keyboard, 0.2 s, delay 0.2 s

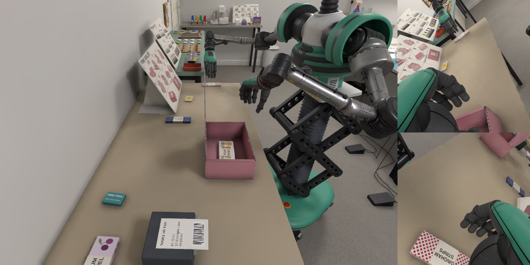R 86 483 1408, 1 100 -1, 6 -1 -100, 65, tips 15 7 125, 21 86 125, 4 87 125, -12 88 122, -27 89 109. L 202 370 750, -4 99 17, 19 17 -97, 39, tips 15 -20 124, 21 -74 125, 4 -74 125, -13 -75 121, -27 -77 110. Base. Camera 560, 0 55 84, 100 0 0

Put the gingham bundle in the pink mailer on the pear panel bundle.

R> f31 s1
